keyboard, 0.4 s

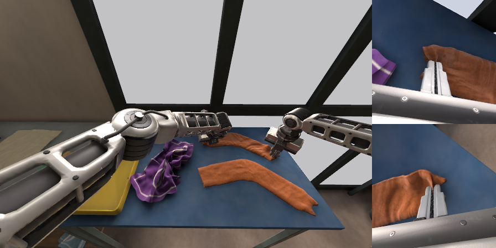R 388 465 366, 10 99 10, 72 0 -69, 3. L 95 462 447, -11 88 47, 97 0 23, 2. Base. Head 0 39. Camera 481, 0 63 78, 100 0 0

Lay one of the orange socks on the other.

R> a4 r54 s13 z3 L> d4 r53 s15 x2
